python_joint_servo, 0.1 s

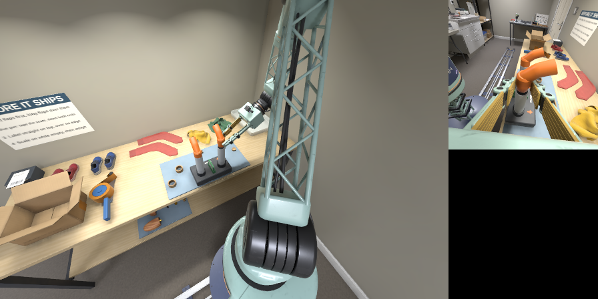R joints 54 44 117 44 70 15, 499 -270 276, 21 82 -54, 97 -25 0, 43. Torso joints 226. Base. Camera 39 156 856, 51 -47 -72, -68 -73 0
arm.servo_j([0.941, 0.768, 2.051, 0.763, 1.222, 0.266])
arm.gripper.move(0.043)
torso.move(0.226)
base.move(0.000, 0.000, 0.000)

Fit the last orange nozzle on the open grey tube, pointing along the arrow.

arm.servo_j([0.940, 0.777, 2.050, 0.766, 1.216, 0.260])
arm.gripper.move(0.034)
